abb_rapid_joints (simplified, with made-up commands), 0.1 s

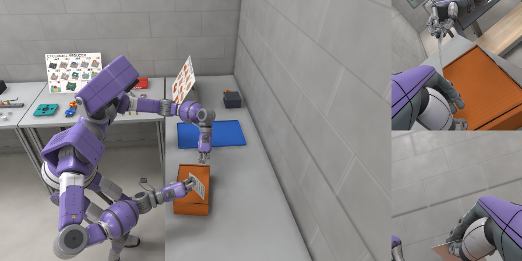R joints 55 70 -60 128 -58 -34 166, 498 -130 202, 54 77 -34, 77 -30 56, 0, tips 15 42 124, 24 50 125, 6 57 124, -10 43 55. L joints 89 31 -52 84 89 -81 -46, 541 68 143, 0 0 -100, -4 100 0, 15, tips 15 -32 124, 23 -62 125, 6 -63 126, -10 -40 66. Torso joints 417. Base. Camera 578 -895 1093, -6 78 -62, 100 8 0
T_ROB_R: MoveAbsJ [55.3,69.8,-60.4,128.4,-58.1,-33.9,165.8], v10, fine, tool0;
T_ROB_R: g_MoveTo 0.0;
T_ROB_R: Set_thumb [15.0,41.5,123.5];
T_ROB_R: Set_index [24.1,49.7,125.2];
T_ROB_R: Set_middle [6.4,56.8,124.3];
T_ROB_R: Set_ring [-10.0,42.8,55.3];
T_ROB_L: MoveAbsJ [88.9,31.2,-52.2,83.8,89.4,-81.4,-45.6], v10, fine, tool0;
T_ROB_L: g_MoveTo 15.4;
T_ROB_L: Set_thumb [15.4,-31.8,124.2];
T_ROB_L: Set_index [23.4,-61.7,125.0];
T_ROB_L: Set_middle [6.4,-62.5,125.6];
T_ROB_L: Set_ring [-9.9,-40.3,65.9];
Set_torso [417.4];
Set_base [0.0,0.0,0.0];

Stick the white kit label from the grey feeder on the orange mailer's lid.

T_ROB_R: MoveAbsJ [57.1,62.5,-62.9,129.1,-51.1,-36.9,154.1], v300, fine, tool0;
T_ROB_R: g_MoveTo 0.4;
T_ROB_R: Set_thumb [17.9,50.0,121.3];
T_ROB_R: Set_index [21.8,42.0,122.2];
T_ROB_R: Set_middle [6.2,54.5,123.1];
T_ROB_R: Set_ring [-9.9,42.0,55.8];
T_ROB_L: MoveAbsJ [89.0,31.1,-52.2,83.4,89.2,-81.4,-45.5], v20, fine, tool0;
T_ROB_L: g_MoveTo 15.1;
T_ROB_L: Set_thumb [15.5,-31.6,124.3];
T_ROB_L: Set_middle [6.3,-61.9,125.9];
T_ROB_L: Set_ring [-9.9,-40.3,66.0];
Set_base [0.1,0.3,0.0];
